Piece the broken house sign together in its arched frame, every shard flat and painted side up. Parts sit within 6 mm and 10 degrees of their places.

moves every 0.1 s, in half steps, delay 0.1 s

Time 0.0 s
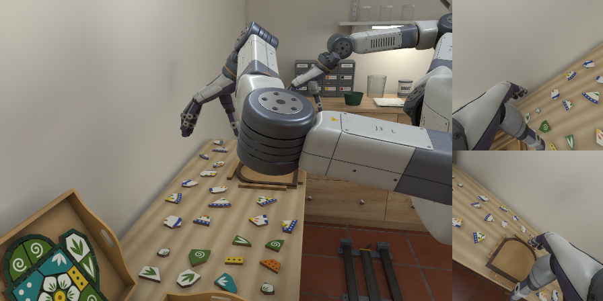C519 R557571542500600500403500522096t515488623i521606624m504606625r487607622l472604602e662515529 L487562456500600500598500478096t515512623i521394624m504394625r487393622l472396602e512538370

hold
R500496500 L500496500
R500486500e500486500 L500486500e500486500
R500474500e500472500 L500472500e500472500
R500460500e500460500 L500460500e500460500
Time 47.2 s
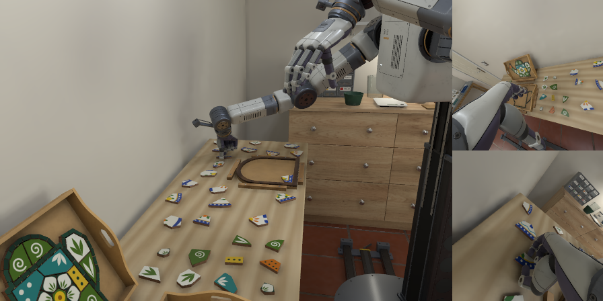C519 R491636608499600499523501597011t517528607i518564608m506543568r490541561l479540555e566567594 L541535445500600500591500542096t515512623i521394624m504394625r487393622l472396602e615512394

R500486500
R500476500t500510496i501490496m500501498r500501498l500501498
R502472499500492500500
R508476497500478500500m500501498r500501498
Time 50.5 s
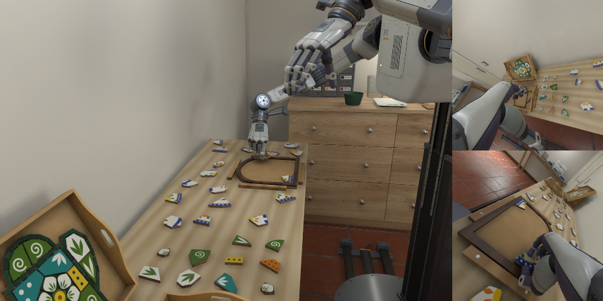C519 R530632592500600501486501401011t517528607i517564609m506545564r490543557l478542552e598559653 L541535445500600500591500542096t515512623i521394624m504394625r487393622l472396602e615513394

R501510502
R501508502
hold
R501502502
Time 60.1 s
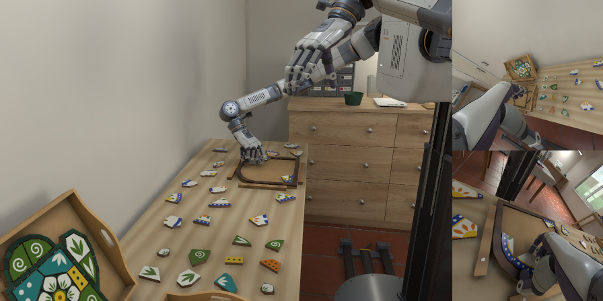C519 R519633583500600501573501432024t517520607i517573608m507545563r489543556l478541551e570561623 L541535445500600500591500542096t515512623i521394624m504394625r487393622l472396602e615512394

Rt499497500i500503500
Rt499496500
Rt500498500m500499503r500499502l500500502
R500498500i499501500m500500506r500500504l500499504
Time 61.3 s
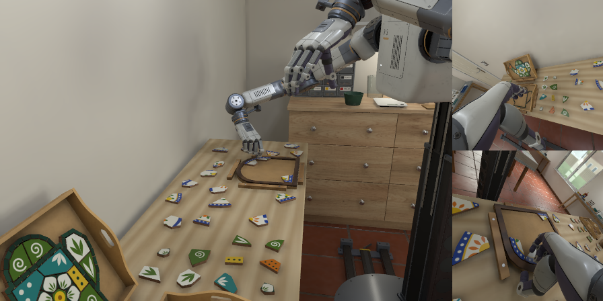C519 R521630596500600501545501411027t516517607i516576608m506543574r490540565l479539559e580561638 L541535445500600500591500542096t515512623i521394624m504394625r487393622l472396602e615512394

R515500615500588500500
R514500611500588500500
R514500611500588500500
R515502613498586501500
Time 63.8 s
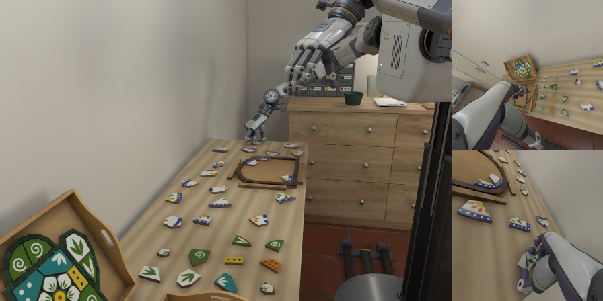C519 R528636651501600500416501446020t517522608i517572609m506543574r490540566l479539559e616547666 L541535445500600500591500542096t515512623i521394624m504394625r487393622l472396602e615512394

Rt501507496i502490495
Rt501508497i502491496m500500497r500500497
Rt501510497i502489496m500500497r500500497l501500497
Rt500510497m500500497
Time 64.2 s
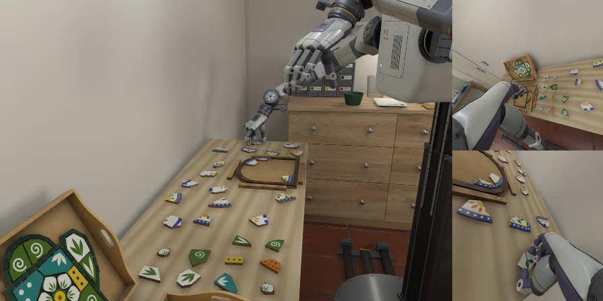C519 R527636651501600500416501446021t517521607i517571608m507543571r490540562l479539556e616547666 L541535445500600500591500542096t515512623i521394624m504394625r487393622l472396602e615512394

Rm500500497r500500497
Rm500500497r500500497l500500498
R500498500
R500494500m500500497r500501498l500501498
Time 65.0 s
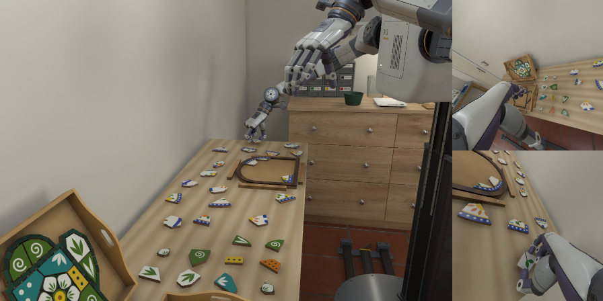C519 R527633651501600500415501447021t517521607i517571608m507544564r491541558l479540552e617545667 L541535445500600500591500542096t515512623i521394624m504394625r487393622l472396602e615512394

R502484442500512500500
R503492416500516500500m500501499r500501499l500501499
R501496400500520500500
R502498392500522500500
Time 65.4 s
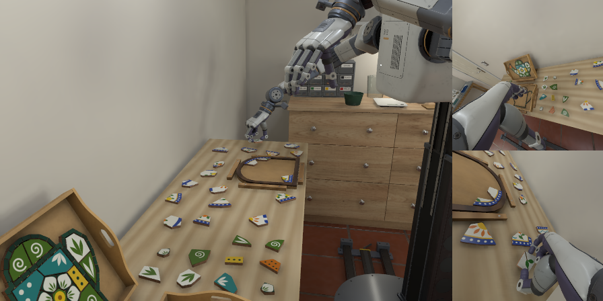C519 R528630637501600501411501454022t517521607i517571608m507545563r490542556l478541551e617541668 L541535445500600500591500542096t515512623i521394624m504394625r487393622l472396602e615512394

R501498390500522500500
R504500383500524500500
R501498376498526501500
R502500370498528501500
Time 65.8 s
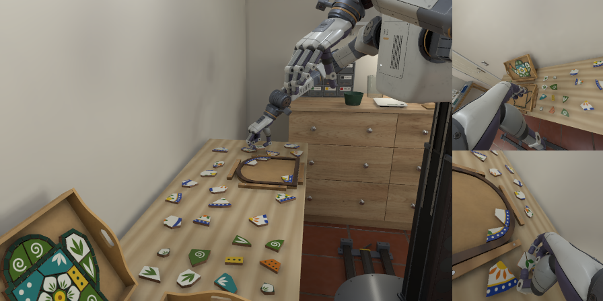C519 R529630613501600500405501469022t517521607i517571608m507545562r490542556l478542551e615549665 L541535445500600500591500542096t515512623i521394624m504394625r487393622l472396602e615512394

R500502371500528500500
R501506390501524502500
R501506420501516502500
R503506456500510500500
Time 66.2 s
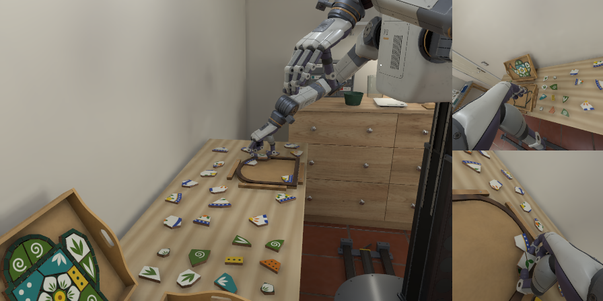C519 R529630589500600500401500486022t517521607i517571608m507545562r490542556l478542551e611567653 L541535445500600500591500542096t515512623i521394624m504394625r487393622l472396602e615512394

R500502480
hold
hold
hold
R500502503
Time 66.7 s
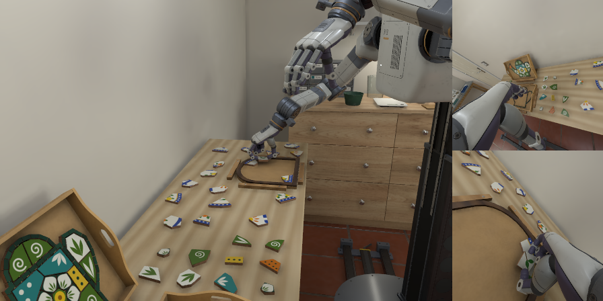C519 R529631585501600500401501489022t517521607i517571608m507545562r490542556l478542551e610572648 L541535445500600500591500542096t515512623i521394624m504394625r487393622l472396602e615512394

R500506503
R500508503
R500510500
R500508500
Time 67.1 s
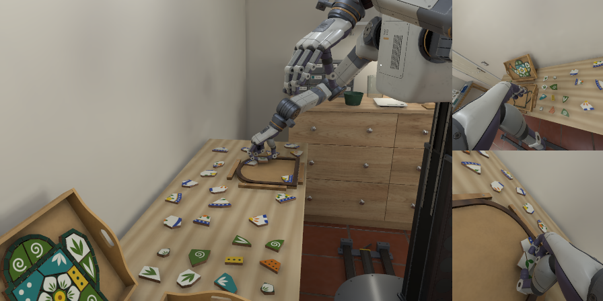C519 R529632585501600500401501489022t517521607i517571608m507545562r490542556l478542551e610572648 L541535445500600500591500542096t515512623i521394624m504394625r487393622l472396602e615512394

R498506501
R497502502
R497502502
hold
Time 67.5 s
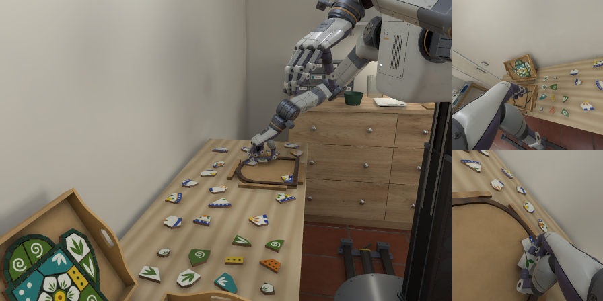C519 R528633586501600500401501489022t517521607i517571608m507545562r490542556l478542551e610573648 L541535445500600500591500542096t515512623i521394624m504394625r487393622l472396602e615512394

R500500503
hold
hold
hold
hold
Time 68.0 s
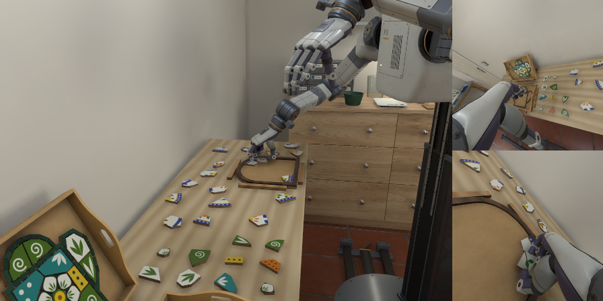C519 R528633586501600500401501489022t517521607i517571608m507545562r490542556l478542551e610572648 L541535445500600500591500542096t515512623i521394624m504394625r487393622l472396602e615512394

Rt500505498i501494498r500501500
Rt500499500i500499500r500500499
Rt500498500i500502500r500499500
Rt500497500i500503500r500499500
hold
Rr500501500
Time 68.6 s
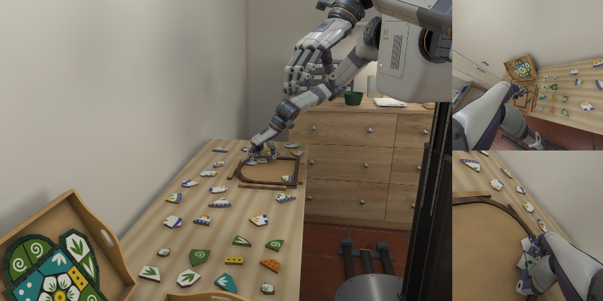C519 R528633586501600500401501489024t517520607i517572608m507545562r490541556l478542551e610572648 L541535445500600500591500542096t515512623i521394624m504394625r487393622l472396602e615512394

R500496500i500502500
R500488500i499502500
R499474498t499500500m500499503r500499502l500499501
R500458500t499501500i499500500m500499506r500498506l500499503
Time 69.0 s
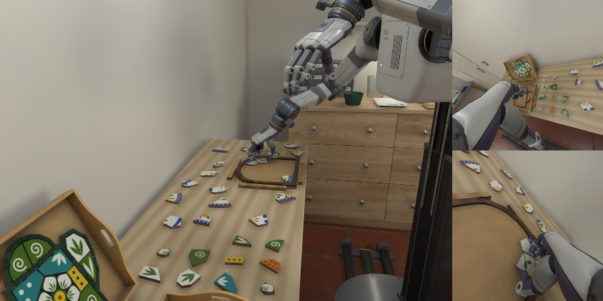C519 R528631586501600500401501489027t517518607i517575608m507545562r490542556l478542551e610572648 L541535445500600500591500542096t515512623i521394624m504394625r487393622l472396602e615512394

R500460500m500500507r500500505l501497504
R500478500m500500506r500499504l501498506
Rm500500505l500499503
Rt500500499m500499504r500500502l500500502
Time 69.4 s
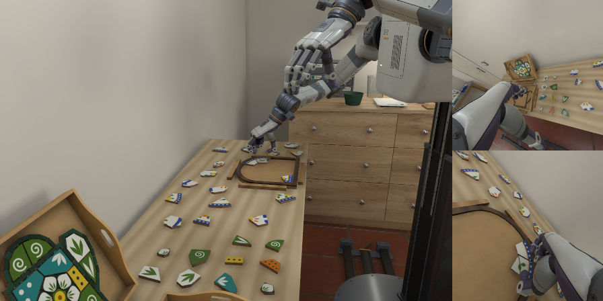C519 R528625586501600500401501489026t516519607i516574608m507544570r491541562l479539556e609570650 L541535445500600500591500542096t515512623i521394624m504394625r487393622l472396602e615512394

Rm500499503r500500502l500500502
hold
Rt500499504i500503506m499500505r499500502
Rt502492513i501513515m499502521l500501501
Rt500481517i503524516m498522542r500500502
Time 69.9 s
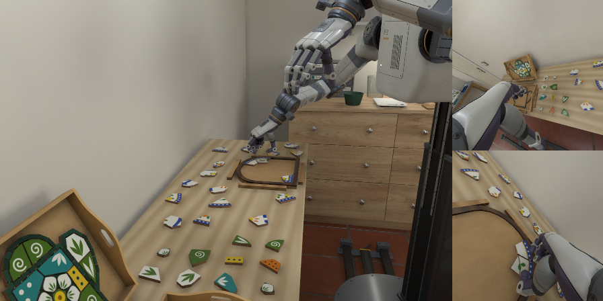C519 R528625586501600500401501489025t516519607i516575609m506543574r490540564l479539558e609570650 L541535445500600500591500542096t515512623i521394624m504394625r487393622l472396602e615512394

Rt499473513i505525510m500555546l500500501
Rt498477505i506518502m501554530r500500501
Rt499487500i505507500m502543510
Rt499495499i503502500m501519500
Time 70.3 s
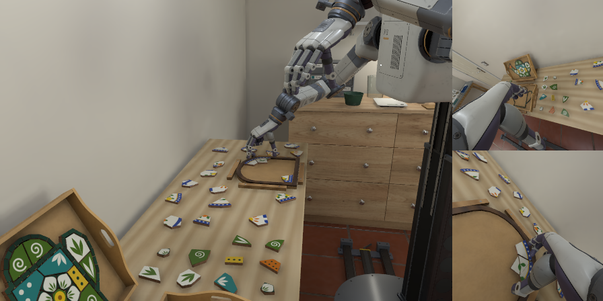C519 R528625586501600500401501489087t516493624i521604625m505587625r490540566l478539559e609570650 L541535445500600500591500542096t515512623i521394624m504394625r487393622l472396602e615512394

hold
hold
R498500484500488500500t500510501i500490501m500489500
R497500465500474500500t500513501i500488501e478494497
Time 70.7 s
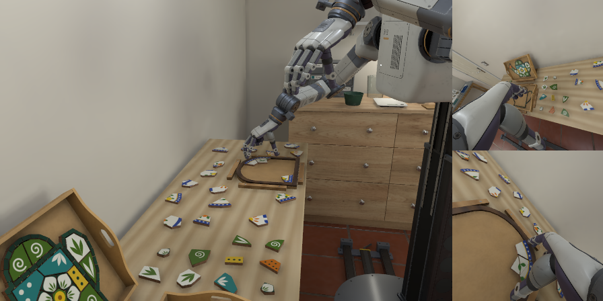C519 R528625586501600500401501489096t515488623i524605624m506606625r490540566l478539559e609570650 L541535445500600500591500542096t515512623i521394624m504394625r487393622l472396602e615512394

R494500438500452500500t500515501i500487500m500488500
R493500416500436500500t500512500i500489500m500488500
R492500404500428500500t500512500i500488500m500488500
R491500400500426500500t500513500i500488500m500488500
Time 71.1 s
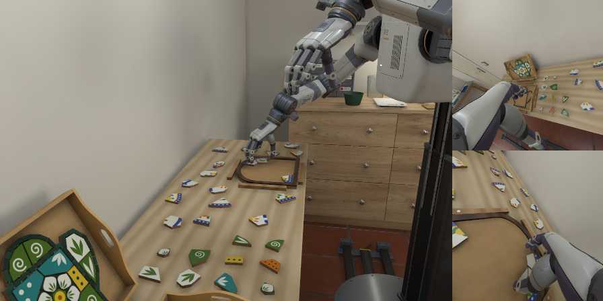C519 R527625575501600500408501460072t515504625i524590625m506592625r490540566l478539559e602569648 L541535445500600500591500542096t515512623i521394624m504394625r487393622l472396602e615513394

R491498400500426500500t500511500i500489500m500489500
R492498402500426500500t500504500i500499500m500498500l501500500
R492500402498424501500t500501500i500497500m500496500
R492500402498424501500t500501500i500497500
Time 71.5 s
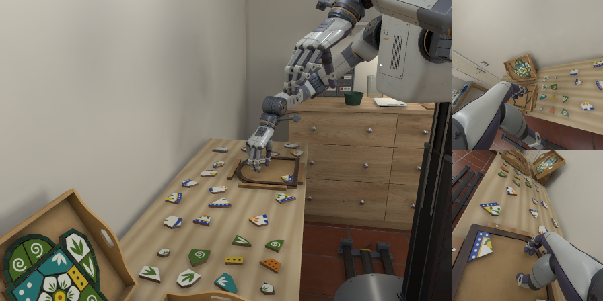C519 R526625554501600501441501419047t515517625i524578626m506578626r490540566l478539559e588568639 L541535445500600500591500542096t515512623i521394624m504394625r487393622l472396602e615513394

R492500402500426500500t500508499i500493499m500493499r500500498l500500498
R492500402500426500500t500503500i500498500m500498500r501500500l501500500
R494500400500424500500t499500500i500501500r500500501l500500501
R492500402500426500500t500497500r500500501l500500501
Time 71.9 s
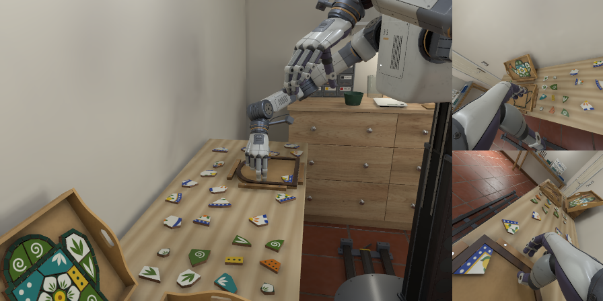C519 R524625534500600501491501400038t515521624i524574625m506574625r490540565l479539558e573566621 L541535445500600500591500542096t515512623i521394624m504394625r487393622l472396602e615513394

R492504402500426500500i500501500
R492508404500428500500t500499500
R494510428498444501500
R496510451498462501500e486472403
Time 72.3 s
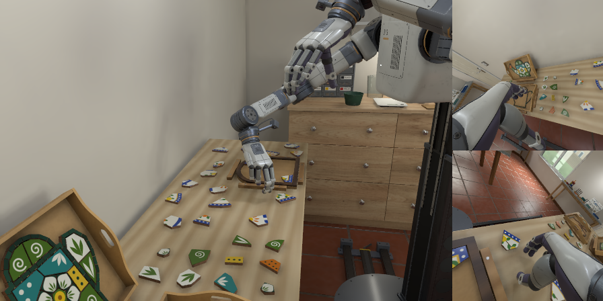C519 R522626513500600501542501409043t515518624i524576625m506575625r490540566l479539560e562563592 L541535445500600500591500542096t515512623i521394624m504394625r487393622l472396602e615513394

R497508480500482500500e492480449
R498502494501494502500
hold
hold
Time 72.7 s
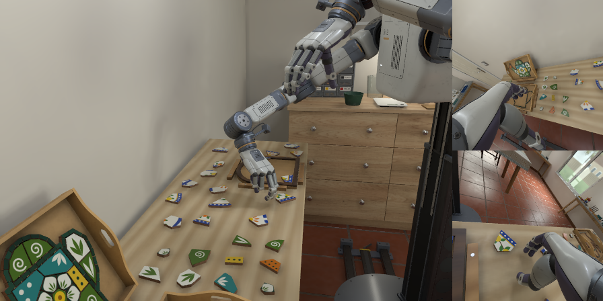C519 R522628507500600501557501418043t515518624i524576625m506575625r490540566l479539560e561559579 L541535445500600500591500542096t515512623i521394624m504394625r487393622l472396602e615512394

hold
hold
Re508512494
Re513520491
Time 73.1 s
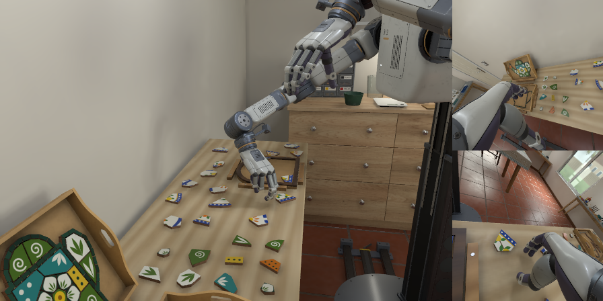C519 R522628507499600501557501418043t515518624i524576625m506575625r490540566l479539560e561559579 L541535445500600500591500542096t515512623i521394624m504394625r487393622l472396602e615512394

Re515522489
hold
hold
hold
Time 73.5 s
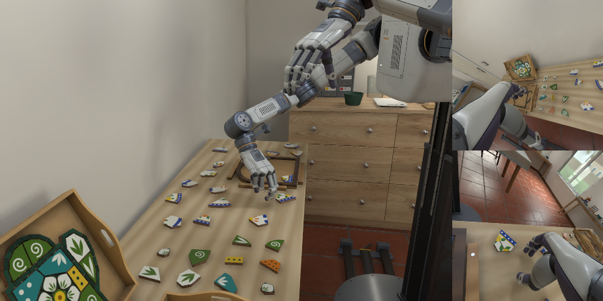C519 R522628507500600501557501418043t515518624i524576625m506575625r490540566l479539560e563563577 L541535445500600500591500542096t515512623i521394624m504394625r487393622l472396602e615512394

R529494509500508500500
R559490516500516500500
R579498524500520500500
R573506521499520498500
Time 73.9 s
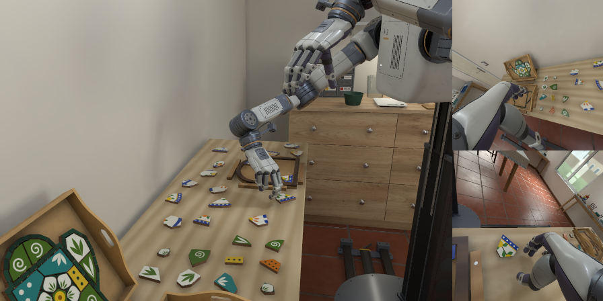C519 R527627508499600501553501415043t515518624i524576625m506575625r490540566l479539560e565567586 L541536445500600500591500542096t515512623i521394624m504394625r487393622l472396602e615512394

R548508512499514498500
R517504503
hold
hold
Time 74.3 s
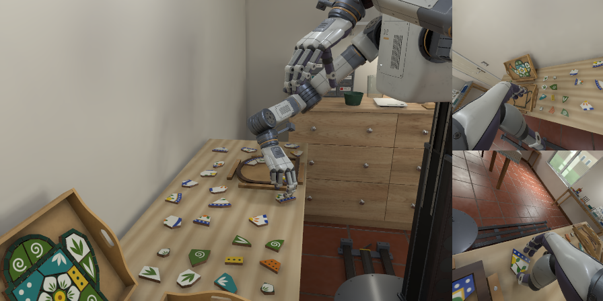C519 R538628511500600501544501410043t515518624i524576625m506575625r490540566l479539560e571573597 L541535445500600500591500542096t515512623i521394624m504394625r487393622l472396602e615512394

hold
R500510500
R502520499500498500500
R502522499
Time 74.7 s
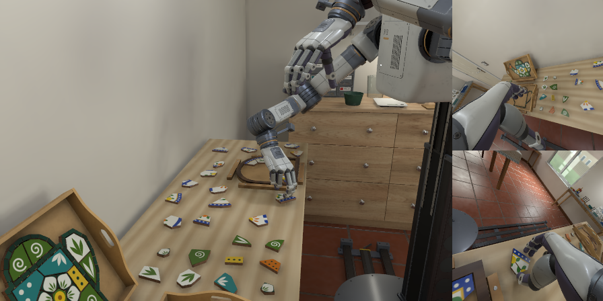C519 R537628511500600501544501410043t515518624i524576625m506575625r490540566l479539560e571573596 L541535445500600500591500542096t515512623i521394624m504394625r487393622l472396602e615512394

R500514500
hold
hold
Rt500506500i500494500
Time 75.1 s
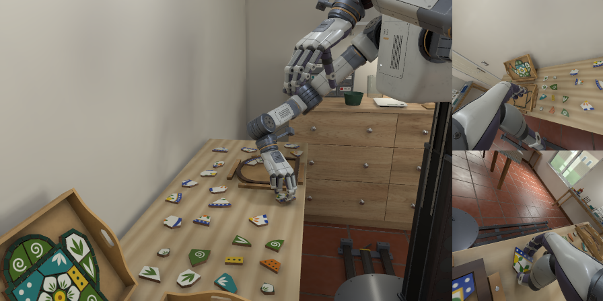C519 R538631511500600501545501411043t515518624i524576625m506575625r490540566l479539560e571574595 L541535445500600500591500542096t515512623i521394624m504394625r487393622l472396602e615512394

Rt500512500i500488500
Rt500512500i500501500
Rt500503499i500498499m500497499
Rt501507498i499496499m500493499r500500498l500500498
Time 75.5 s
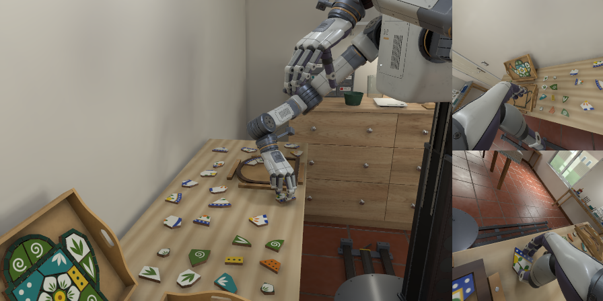C519 R538631511500600500545500411035t515524625i524571626m506576625r490540566l479539560e571574595 L541535445500600500591500542096t515512623i521394624m504394625r487393622l472396602e615512394

Rt501507498i499494499r500500497
R500504500t501509498i499494499m500493499l501500497
Rt501511498i499494499r500500497
Rt501512497i500494499m500493498r500500497l501501498
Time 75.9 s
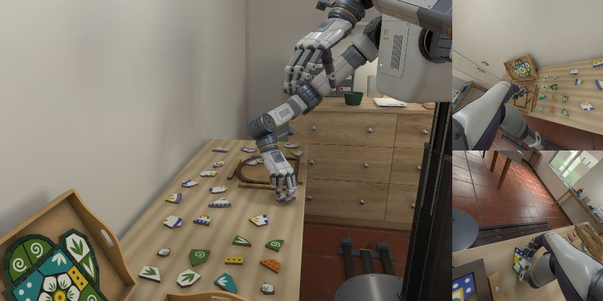C519 R538631511500600500545500411034t515523624i523571625m506573625r490540563l479539557e571574595 L541535445500600500591500542096t515512623i521394624m504394625r487393622l472396602e615512394

Rt501513497i500493499m500492498l500500498
Rt501515496r500500497l500500498
Rt502516496i499492498m500491498l500500498
hold
R498500501r500501498l501501498
R498496501
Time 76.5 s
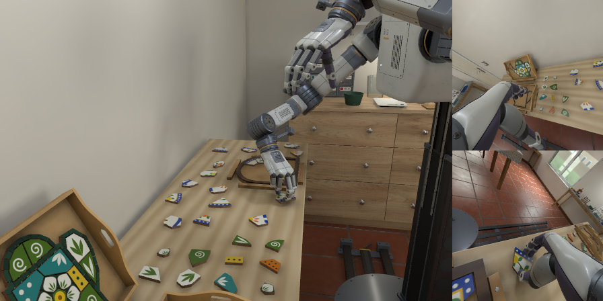C519 R538631511500600500545500411034t515523624i524571625m506573625r490540559l479540554e571574595 L541535445500600500591500542096t515512623i521394624m504394625r487393622l472396602e615512394

R500490500
R500484500r499501498l500501499
R500478500
R500478510500506500500
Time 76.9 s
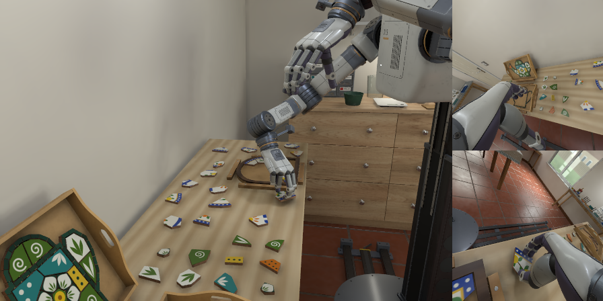C519 R538629511500600501545501411034t515523624i524571625m506573626r490541557l479541552e571573596 L541535445500600500591500542096t515512623i521394624m504394625r487393622l472396602e615512394

R497478527500516500500
R496484555500534500500r500502499l500501499
R494490586500554500500
R492498608500566500500
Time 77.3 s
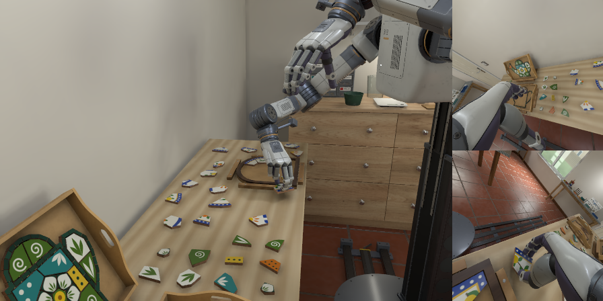C519 R537625519500600501529501404034t515523624i524571625m506573626r490542556l478542551e572573604 L541535445500600500591500542096t515512623i521394624m504394625r487393622l472396602e615512394

R491502613500568500500
R492504598500560500500
R493506572500544500500
R495506541500526500500
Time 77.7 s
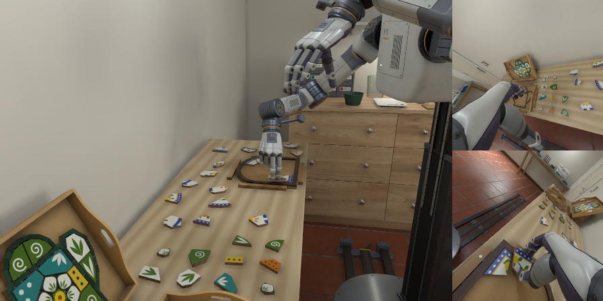C519 R535625540500600501485501401034t515523624i524571625m506573626r490543556l478542551e585575626 L541535445500600500591500542096t515512623i521394624m504394625r487393622l472396602e615512394

R497504517500512500500
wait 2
R500500500
hold
R500502497500498500500
R500504497500496500500
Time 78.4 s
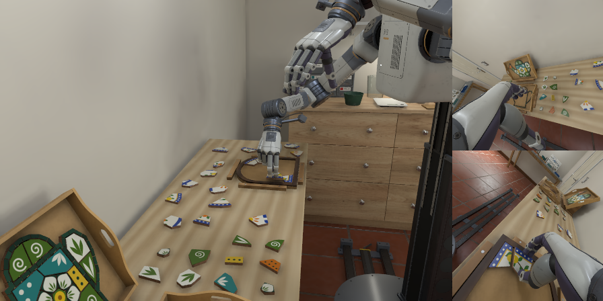C519 R535626543500600501477501403034t515523624i524571625m506573626r490543556l478542551e589575631 L541535445500600500591500542096t515512623i521394624m504394625r487393622l472396602e615512394

R500510497
R502514499
R502512499
R502508499500498500500
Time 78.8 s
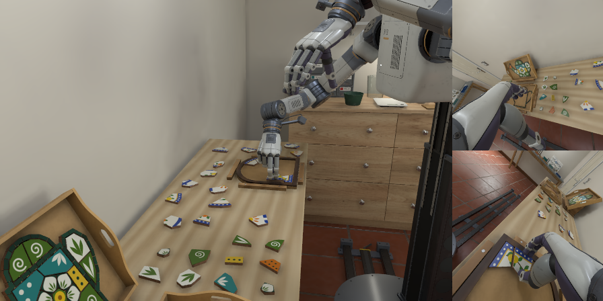C519 R535628543500600501478501402034t515523624i524571625m506573626r490543556l478542551e589576630 L541535445500600500591500542096t515512623i521394624m504394625r487393622l472396602e615512394

R502504496
R502502496500496500500
R502500496
hold
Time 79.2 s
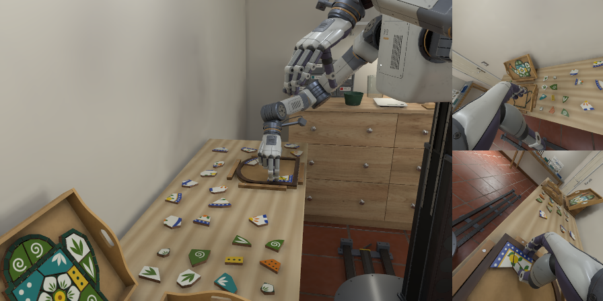C519 R535629543500600501480501402034t515523624i524571625m506573626r490543556l478542551e589576629 L541535445500600500591500542096t515512623i521394624m504394625r487393622l472396602e615512394

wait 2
Rt501515496m500492497r500500501l500499501
Rt501508498i500497499m500496498r500499502l501498502
Rt500499500i500502500m500500499r500498505l501499505
Rt500497500i500504500m500502500r500498508l501498505
